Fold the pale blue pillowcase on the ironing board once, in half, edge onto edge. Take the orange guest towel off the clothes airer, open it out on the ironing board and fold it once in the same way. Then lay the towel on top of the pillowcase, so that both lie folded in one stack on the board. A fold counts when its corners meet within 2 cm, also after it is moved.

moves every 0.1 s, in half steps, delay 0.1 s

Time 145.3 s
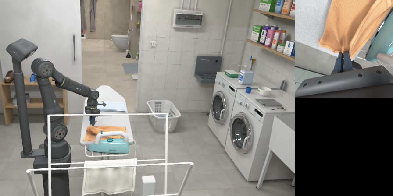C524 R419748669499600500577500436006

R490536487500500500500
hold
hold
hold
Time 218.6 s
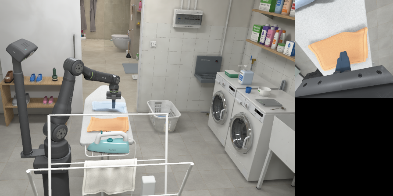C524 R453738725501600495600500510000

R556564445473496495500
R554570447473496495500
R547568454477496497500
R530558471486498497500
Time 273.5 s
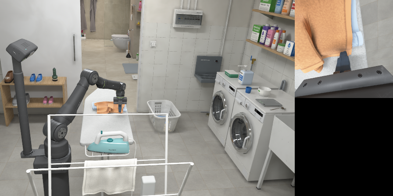C524 R461764769500600500599500513000

R527502505
R528502503
R528504503
R528504503
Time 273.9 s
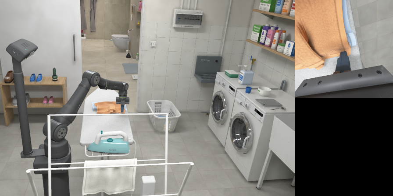C524 R466764769500600500599500513000

R524502502
R516502502500498500500
hold
hold
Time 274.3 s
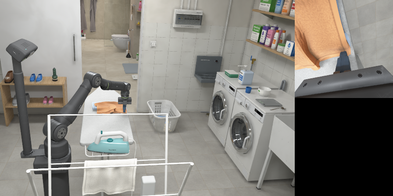C524 R469764770499600500599501514000

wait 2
R500468500501502499500
R494436497
R468418478501502499500
R434426458499504499500
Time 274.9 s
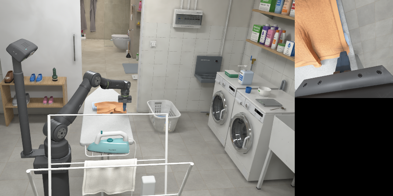C524 R469756769500600501599500513000

R407434440
R395448432500504500500
R392454429500504500500
R395456432499504501500
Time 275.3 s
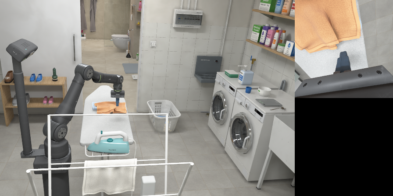C524 R449744757501600501599499510000

R409462441499504501500
R430472454
R461484474
R486494491
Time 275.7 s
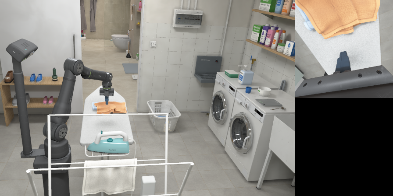C524 R432736746501600501600499508000

hold
hold
R481518524
R460536548500498500500
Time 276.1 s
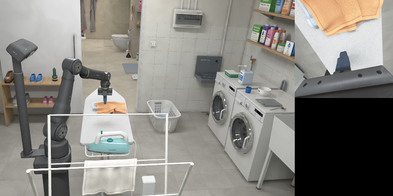C524 R431737747501600500600499508000

R441556571499494501500
R437562578499492501500
R447568566
R468558539
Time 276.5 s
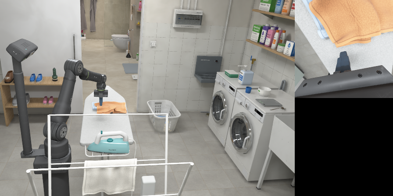C524 R419749761500600499599500512000

R487554518503498500500
R496550507
R500546500501500501500
R499540499
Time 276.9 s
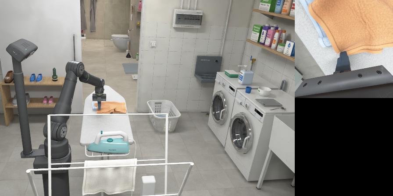C524 R417760764500600500599500513000

R501524499
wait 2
R500500500
hold
R500502500
R500504500
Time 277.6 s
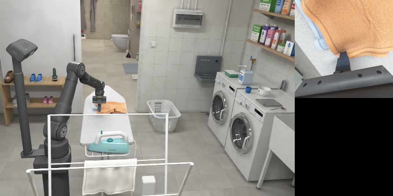C524 R417763763500600500599500512000

hold
R500504500
R500506500
R500506500
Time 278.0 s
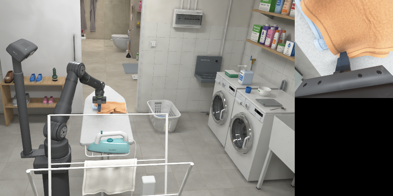C524 R417763763500600500599500512000

R500506500
R500506500
R500508500
R500500500
hold
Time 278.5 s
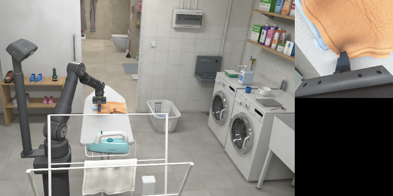C524 R417764764500600500599500512000

hold
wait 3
R499502499
R487502498
R476502498
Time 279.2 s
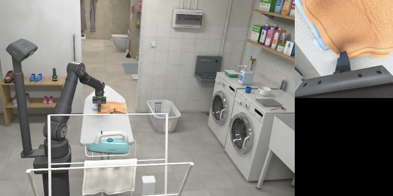C524 R417764763500600500599500512000

R469502497
R469502497
R469502497
R470502498
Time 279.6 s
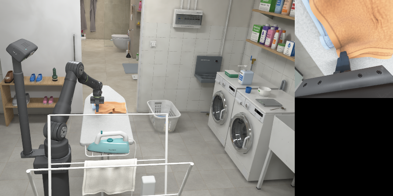C524 R412764763500600500599500512000

R470502498500498500500
R473502498
R482502498
hold
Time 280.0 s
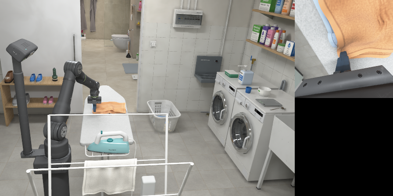C524 R406764763500600500599500513000

hold
R500496500
R497472500
R500442497499500501500
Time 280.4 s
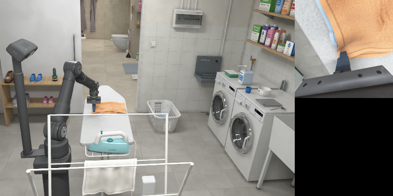C524 R406763763500600500599500513000

R514416483499506501500
R537408469500514500500
R556406454500522500500
R566410444500526500500
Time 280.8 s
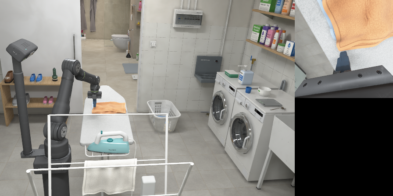C524 R411746758500600500600500507000

R570416440500526500500
R569420441499526499500
R559432451497522500500
R544448462497518500500
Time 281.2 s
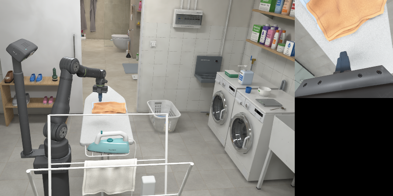C524 R425729746500600500599500488000

R526470478
R510490490500504500500
hold
R500500500
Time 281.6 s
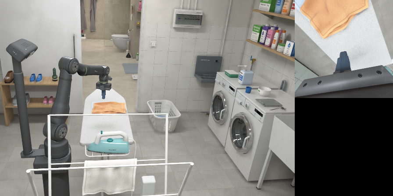C524 R429724742499600500598501482000

hold
hold
R511510526503512500500
R523520553508526500500
R537530581513540502500
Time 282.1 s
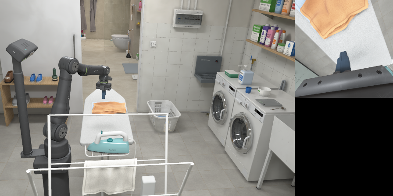C524 R431725746499600501597501477000

R544534594516548502500
R550540608517554503500
R550540611518556502500
R554542615518558502500
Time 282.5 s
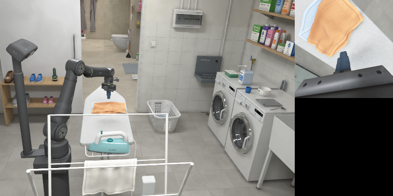C524 R440732765500599512584506446000

R554540615518558502500
R555542617518558502500
R554540612518556502500
R552540608518554502500
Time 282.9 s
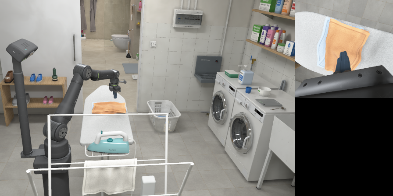C524 R451740788506597522555515418000

R548536601518552502500
R543532590516546502500
R533524568511536500500
R519512540507520499500
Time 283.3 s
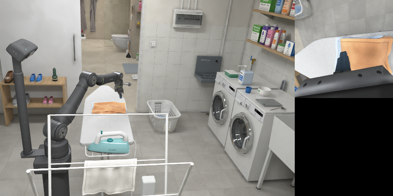C524 R460747807513595529524525406000

R507504516
hold
R500500500
hold
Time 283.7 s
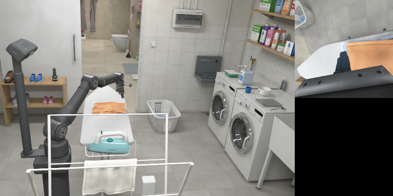C524 R462748811515594530519527406000

hold
hold
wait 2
R490498496499486499540
R480498491496468496540
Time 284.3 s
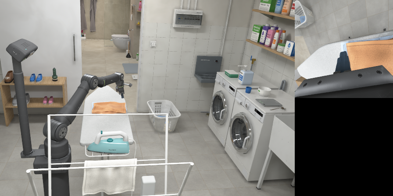C524 R461748810514594530522527406000

R469498488493452493540
R463502485492440491540
R458500485493434490540
R456500484492430489540
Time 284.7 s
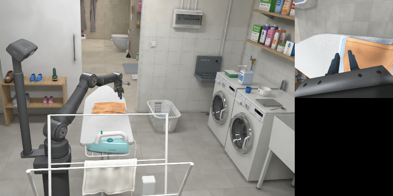C524 R454748808508595530558520421046

R456498484490430490540
R456500481490430490540
R458502483490430490524
R456500481490428490500
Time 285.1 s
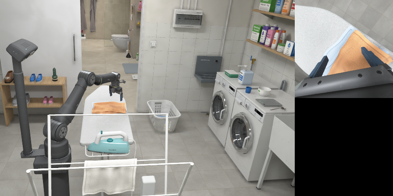C524 R445748804501596526590510458110

R459502481490430490500
R459502481490430490500
R463512485492440491500
R472524488493452493500
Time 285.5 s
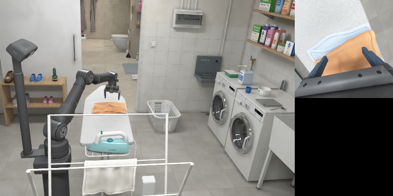C524 R437749801497598519600502504110

R486536491496474496500
R494544497
R500544500500498500500
R500542500
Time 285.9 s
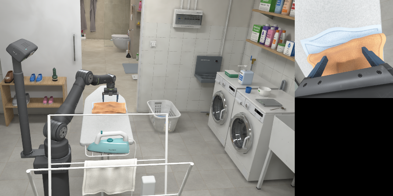C524 R435757800497598517599500516110

R500526500
hold
hold
hold
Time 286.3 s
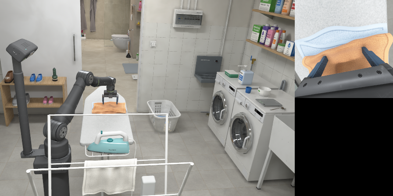C524 R435760800497598517599500516110

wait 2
R500502500
R500504500
R500506500
hold
R500504500
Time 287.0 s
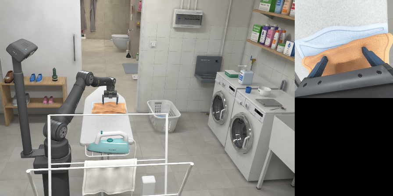C524 R435761800497598517599501516110

R500504500
R500506500
R500506500
hold
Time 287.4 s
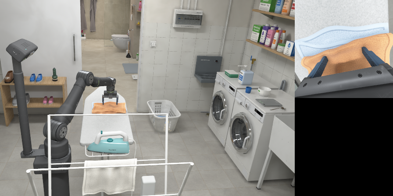C524 R435762800496598517599501516110

R500500500500500500500
hold
hold
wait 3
R501502507500502497500
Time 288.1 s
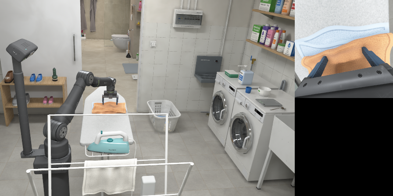C524 R435762800496598517599501516110

R500502514500504497500
R498502518
R497504520499504499500
R497504520
